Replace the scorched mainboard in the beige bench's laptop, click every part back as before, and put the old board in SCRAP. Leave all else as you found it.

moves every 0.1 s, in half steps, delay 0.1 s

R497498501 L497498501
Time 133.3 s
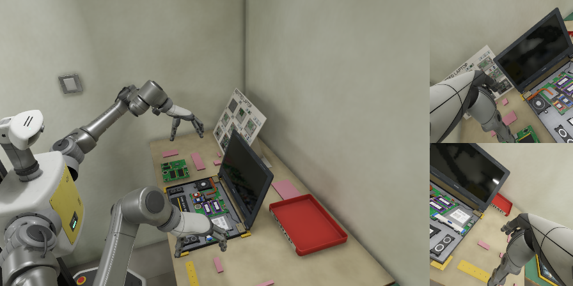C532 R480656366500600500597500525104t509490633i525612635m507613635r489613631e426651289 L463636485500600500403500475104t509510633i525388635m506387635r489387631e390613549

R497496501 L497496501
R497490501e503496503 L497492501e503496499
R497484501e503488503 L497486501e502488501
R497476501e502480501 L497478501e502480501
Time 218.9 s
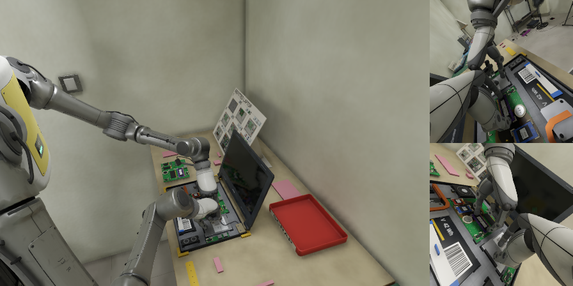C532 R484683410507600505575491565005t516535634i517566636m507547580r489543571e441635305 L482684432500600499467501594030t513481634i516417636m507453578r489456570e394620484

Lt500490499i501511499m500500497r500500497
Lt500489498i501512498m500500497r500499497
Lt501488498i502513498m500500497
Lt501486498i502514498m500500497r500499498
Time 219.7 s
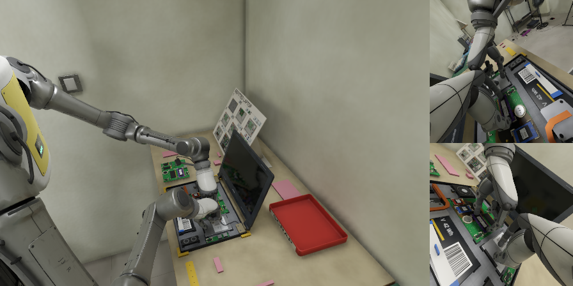C532 R484683410507600506575491565005t516535634i517566636m507547580r489543571e441635305 L481684432500600499467501594030t513481634i516418636m507453572r489455564e394620484

L497476501t501480496i502520496m500499498r500500498
L497484501t502479496i503521496
L497492501t502479496m500500498r500499499
Lt501479496i502521495r500499499
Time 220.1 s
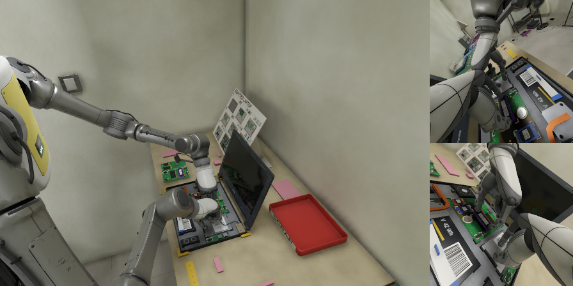C532 R484683410507600505575491565005t516535634i517566636m507547580r489543571e441635305 L481680432500600499467501594030t513481634i517418636m507452569r489454562e394619485

Lt501479496
L497494501t501479496
L492478507t502480496i502520496
L485462519t502480496
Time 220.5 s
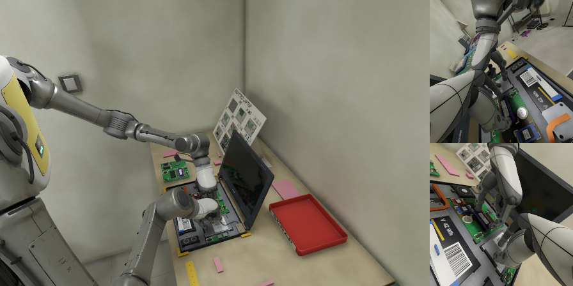C532 R484683410507600506575491565005t516535634i517566636m507547580r489543571e441635305 L481678433500600499467501594031t513482634i517418636m507452568r489453561e394618486

L466468546499500502500t502480496i502519496
Rt500500501 L447486572497502505500t501481496
L437496590498502508500t501481496
L432498594498500508500t501481496r500500499
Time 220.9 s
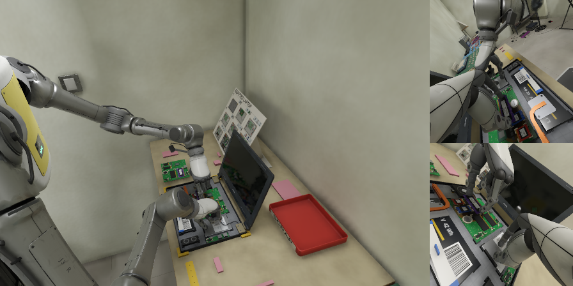C532 R484683410507600506575491565005t516536635i517566636m507547580r489543571e441635305 L472674446498600498468501595031t513482634i517418636m507452568r489453561e385616497

L432500594499500506500t501481497
L433502593499502506500t501481497
Rt500499500 L434500591498502508500t501481497i501518496
Rt500499499 L433500593498500508500t501481496
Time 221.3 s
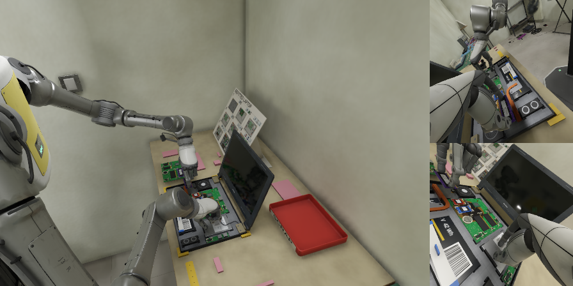C532 R484683410507600505575491565005t516536635i517566636m507547580r489543571e441635305 L458674465493600498468500595031t513482634i517418636m507452568r489453560e372613507

L433500593498500508500t501481496
L434502591498502508500t502481496
L443510582499502506500t501481496
L452522566499500506500t501481496
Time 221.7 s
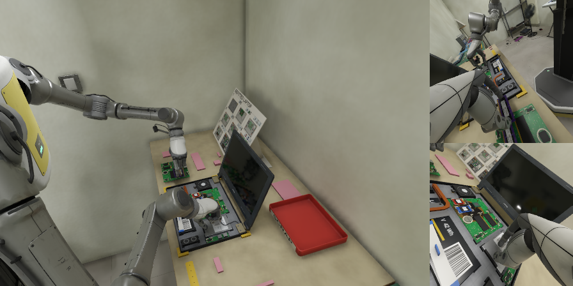C532 R484683410507600505575491565005t516535634i517566636m507547580r489543571e441635305 L446675482489599497469500595031t513482634i516418636m507452568r489453560e363610513

L469532539500500504500t501481497
L487534514t501481497
L497524501t501481497
Rt500500501 Lt501481496
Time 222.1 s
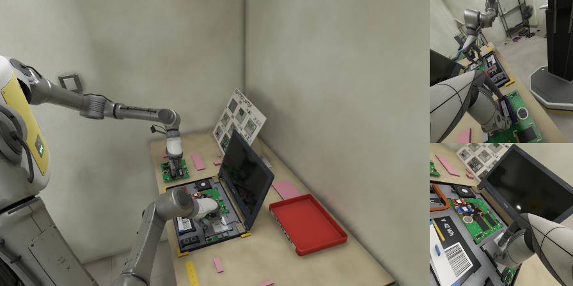C532 R484683410507600505575491565005t516535634i517566636m507547580r489543571e441635305 L441682490487599496469500595031t513482634i516418636m507452568r489453560e358609515

Lt501481496
Lt501481496
Lt501481496
Lt501481497
Lt501481497
L502498496t501481497
Lt501481496
Lt501481496
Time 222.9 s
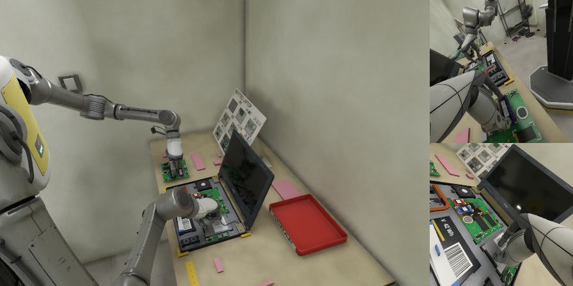C532 R484683410507600505575491565005t516536635i517566636m507547580r489543571e441635305 L441682489487599497469499595031t513482634i516418636m507452568r489453560e359610514

Lt501481496
Rt500500499 Lt501481496
L496500498t501481497
L495504497t501481497
Rt500499500 L495506497t501481497
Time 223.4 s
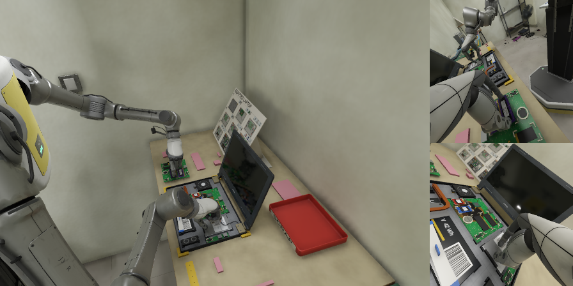C532 R484683410507600505575491565005t516536634i517566636m507547580r489543571e441635305 L441682489487599497469499595031t513482634i516418636m507452568r489453560e359610514

L496506498t501481496
L496504498t501481496
L497504497t501481496
L498504499t501481497
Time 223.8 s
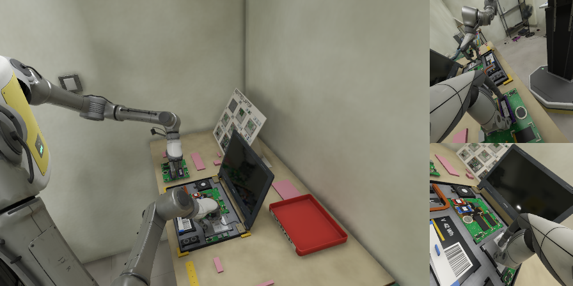C532 R484683410507600505575491565005t516535634i517566636m507547580r489543571e441635305 L440684489487599496469499595031t513482634i516419636m507452568r489453560e358611514

L498504499t502481497
Rt500500501 Lt502481497
Lt502481497
Lt502481497
Lt501483497i501515497m500500501r500500501
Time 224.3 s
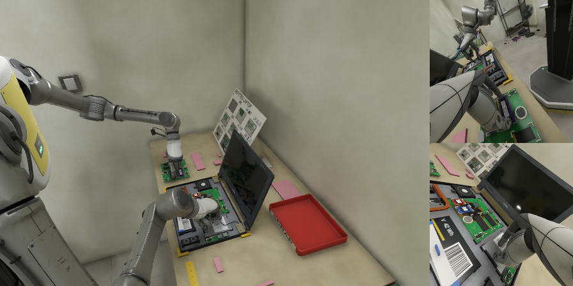C532 R484683410507600505575491565005t516536635i517566636m507547580r489543571e441635305 L440684489487599496469500595031t513482634i516419635m507452568r489453560e359611514

Lt500492499i501506499m500501505r500502505
Rt500499500 Lt499502500i500496500m500500506r500501505
Lt499506500i500492500m500502509r500503508
Lt499507500i500491500m500500508r500502507
Lt499507500i500490500
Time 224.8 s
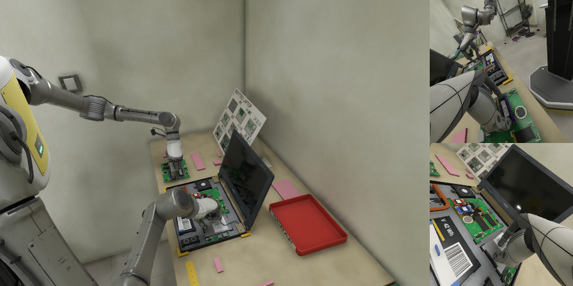C532 R484683410507600505575491565005t516535635i517566636m507547580r489543571e441635305 L440684489487599496469499595032t513483634i516417635m507453575r489455566e359611513

Li500497500
hold
L498494499t500499500i500502500
L499486497
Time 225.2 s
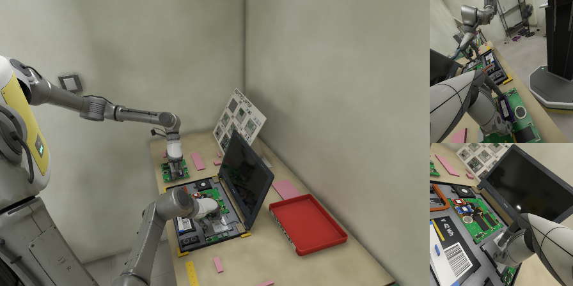C532 R484683410507600505575491565005t516535635i517566636m507547580r489543571e441635305 L440684489487599497469499595043t512490634i516409635m507452580r489457571e359611514

L502478492
L503474484t500499500
L506474477
L507478475
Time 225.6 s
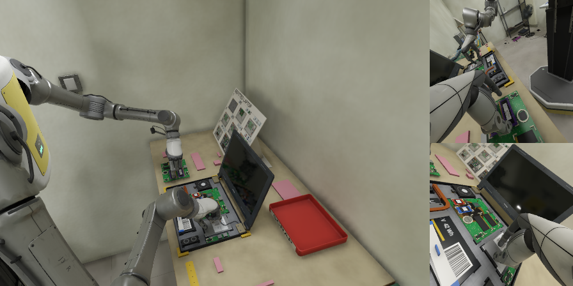C532 R484683410507600505575491565005t516535634i517566636m507547580r489543571e441635305 L441680487487599497469499595041t512489634i516410635m507452580r489457571e358610514

L506486478
L501492487
hold
hold
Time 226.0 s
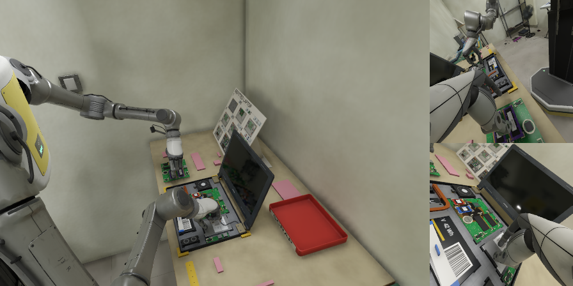C532 R484683410507600505575491565005t516535634i517566636m507547580r489543571e441635305 L442678484487599497469499595041t512488634i516410635m507452580r489457571e359610514

hold
L506488487i500504500
L515478472t501496500i500507500
Rt500500499 L531480446499500497500t501493500i500510500
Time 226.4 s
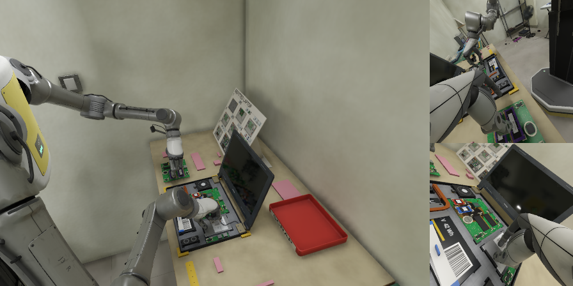C532 R484683410507600505575491565005t516535634i517566636m507547580r489543571e441635305 L443676482487599497469499595040t512488634i516412635m507452580r489457571e359610514

L546490424t502491500i500510500
L553498412497498497500t501492500i500511500
L555498409t501493500i500511500
Rt500500501 L554498410498498495500t501492500i500511500
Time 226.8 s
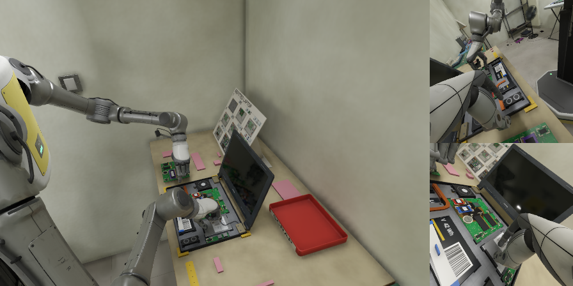C532 R484684410507600505575491565005t516535634i517566636m507547580r489543571e441635305 L453675467489599495468501595023t514479634i517425636m507452580r489457571e367613510

L555498409498498495500t502491500i500505500
L553498408498498495500t502490500i500504500
L553498410498498495500t500498499i501505499
Rt500499500 L548504419498498495500t500494498i501510497m500501497r500499498
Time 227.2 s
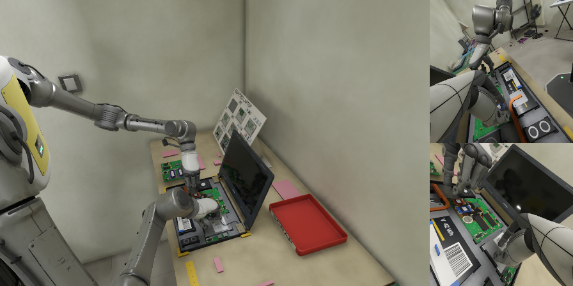C532 R484683410507600505575491565004t516536634i517566636m507547580r489543571e441635305 L465675448491599494467503594009t516468634i517434636m507452580r489457571e379617500

L543512430t500499500i500499500m500501500r500500501
L525522456t500498501i499496501r500500501
L509530480499500497500t500499501
L500522496t500497499i501504499m499500500
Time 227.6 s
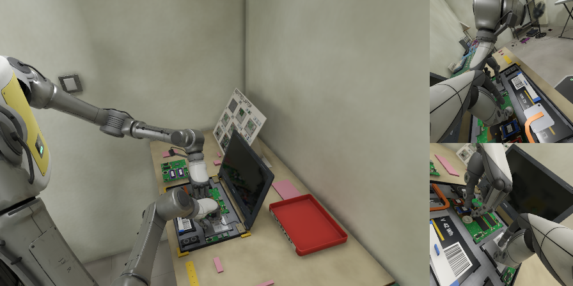C532 R485683410507600506575491565004t516536634i517566636m507547580r489543571e441635305 L473678435492599493466504594006t516466634i517435635m507453580r489457571e388619490

Lt500499500i500499500
hold
Rt500498501
hold
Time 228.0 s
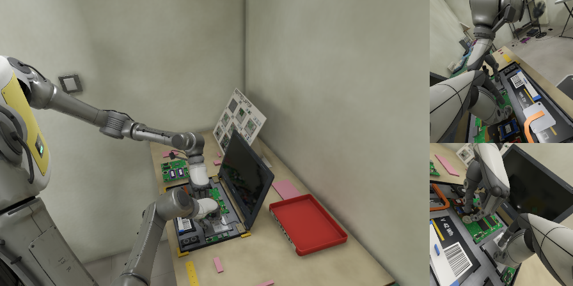C532 R484683410507600505575491565004t516536634i517566636m507547580r489543571e441635305 L473681435493599493467505594005t516465634i517435635m506453580r489457571e388620489

hold
L497498503
hold
hold
hold
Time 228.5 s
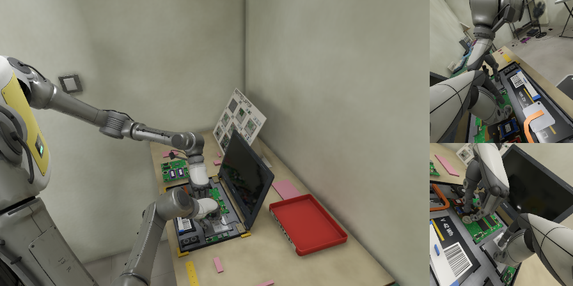C532 R484683410507600505575491565004t516536635i517566636m507547580r489543571e441635305 L473680435493600493467505594005t516465634i517435635m506453580r489457571e388620489

R498504499 L496506500
R496510498503500499500t500498500 L496512500
R495514497503502499500 L498514499
R495518497 L500514500
Rt499496501
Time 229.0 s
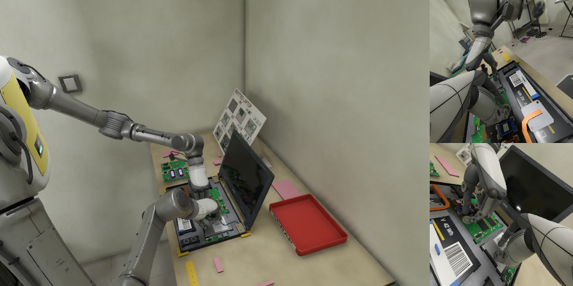C532 R484684410508599507576490564003t516537634i517566636m507547580r489543571e440636304 L472683435493600493467505594005t516465634i517435635m506453580r489457571e388621488

hold
Rt499494501
Rt499494502
hold
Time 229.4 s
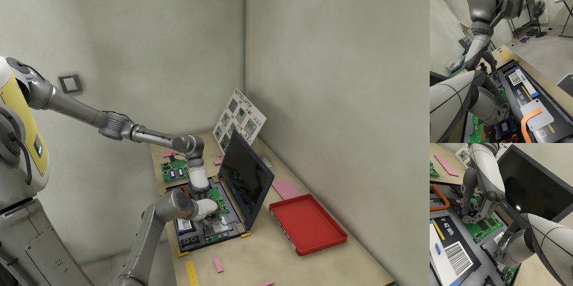C532 R484684410507600507576490564003t516537633i517566636m507547580r489543571e440636304 L472684435493600493467505594005t516465634i517435635m506453580r489457571e388621488

Rt499494502
Lt501497500i500502500
Rt499493502 Lt501496500i500503500
Lt501496500i500504500
Rt499492502 Lt500496500i500504500
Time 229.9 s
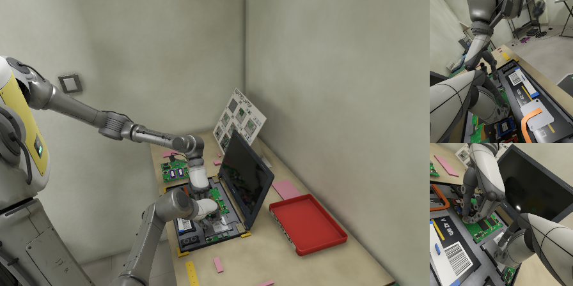C532 R484684410507600507576490564003t516537634i517566636m507547580r489543571e440636304 L472684435493600493467505594000t516462634i517437635m506453580r489457571e388621488

Lt500496500i500504500
Lt501496500i501504500
L498500499t500498500i500504500
Rt499492502 Lt500497499i500503499
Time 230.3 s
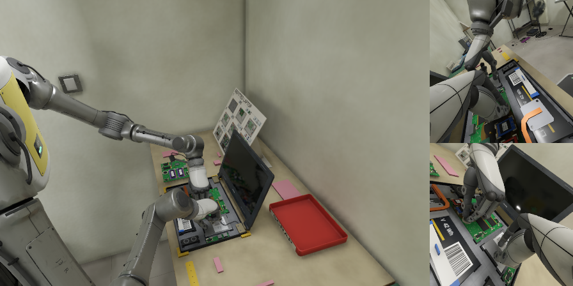C532 R484684410507600507576490564004t516537634i517566636m507547580r489543571e440636305 L472684435493600493467505594000t517459635i518441636m506453580r489457571e388621488

Rt498491502 Lt501493497i501507497m501500498r500500498
Lt501492497m501500497r500500497
Lt500492498i501508497m500500496r500500497
Rt498491503 Lt501491498i502509497m500500497r500500497
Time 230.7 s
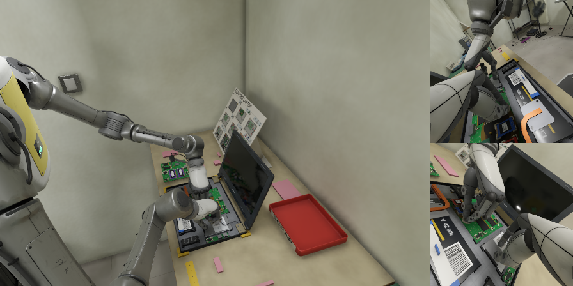C532 R484684410507600507576490564004t516537634i517566636m507547580r489543571e440636305 L472684435493600493467505594000t517458634i518441635m507453578r489457569e388621488

Lt501490497i502510496m500500497r500500497
Rt498490502 Lt501489496i502511496m500500497r500500497
Lt501488495i502513495m500500497r500499497
L498498499t501487495i502514495m500500497
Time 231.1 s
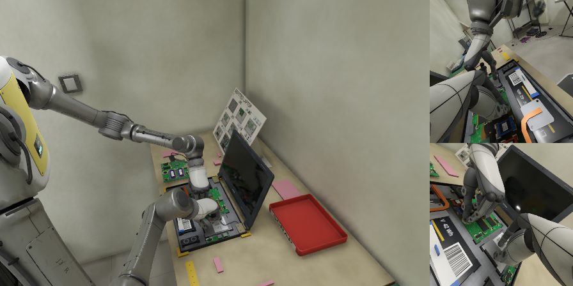C532 R484683410507600507576490564004t516536635i517566636m507547580r489543571e440636305 L472684435493600493466505594000t517457634i518441635m507453574r489457565e388621488

L497496501t501486495i502515494m500500497r500499498
Rt498490502 L497494501t502485494i503516493r500499498
Lt501484494m500499498r500499498
L500492500t501484494m500499498r500499498
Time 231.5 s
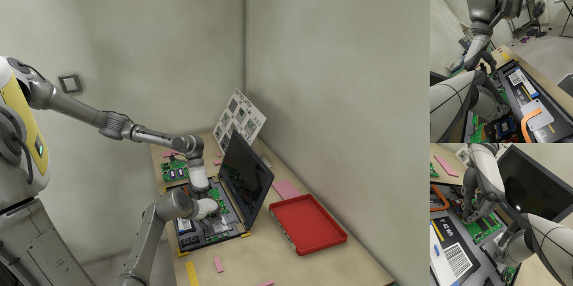C532 R484683410507600507576490564004t516536634i517566636m507547580r489543571e440636305 L472683435493600493467505594000t517458634i518441635m507453571r489455562e388621488

Lt501489496i502511496m500499498r500499498
Lt501491497i501509497m500499498
Rt498489502 L497498501t500493498i500507498
L497496501t500494498
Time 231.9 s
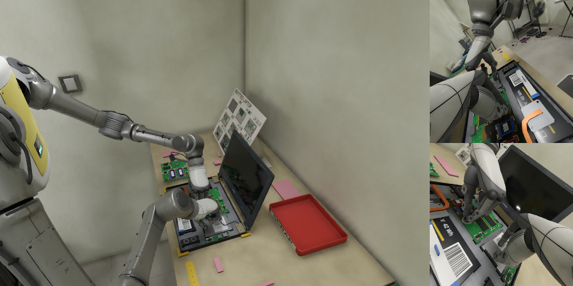C532 R484683410507599507576490564004t516536634i517566636m507547580r489543571e440636305 L472683435493600493467505594000t517458634i518441635m507451568r489454560e388621488

L499494502t500493498m500500501r500500501
L500490500t500493498
L500486500
L497482501
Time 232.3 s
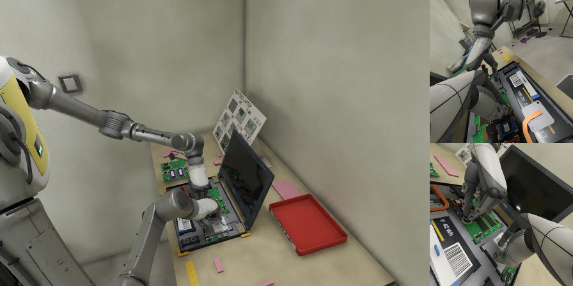C532 R484683410507599507576490564004t516536634i517566636m507547580r489543571e440636305 L472681435493600493466505594000t517458634i518442636m507451569r489454561e388620489

L497484501
Rt498488502
L500498500
hold
hold
